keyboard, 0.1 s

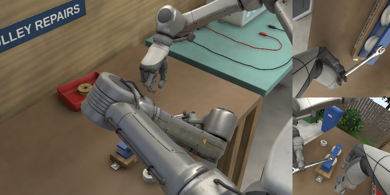R 41 729 981, 7 99 -13, -62 -6 -78, 10, tips 17 32 122, 18 70 124, 7 47 80, -11 44 71. L 138 791 916, -28 10 95, -4 -99 10, 0, tips 17 -42 133, 23 -57 135, 8 -57 135, -11 -46 62. Base. Camera 861, 0 61 79, 100 -1 0

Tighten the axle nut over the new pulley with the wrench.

L> d1 s7 e4
